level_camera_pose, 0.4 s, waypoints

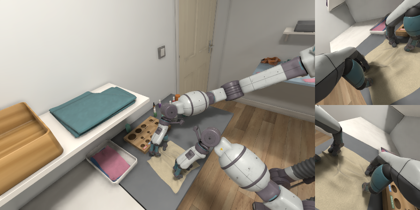R -44 734 576, 3 100 -7, -73 -2 -69, 32, tips 22 32 153, 30 82 154, 6 86 154. L 74 734 443, -5 100 5, 88 2 47, 34, tips 21 -32 153, 30 -86 154, 6 -87 154. Base. Camera 755, -5 57 82, 100 9 0
R489683394503600493427498431032t500500500i500500500m500500500 L518683361495600505588502547034t500500500i500500500m500500500 B500500500

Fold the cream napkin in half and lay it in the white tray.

R489684394504600492427498432007t500516497i500489498m500494499 L518684361495600504588503547010t501483496i500509498m500507499 B501500500
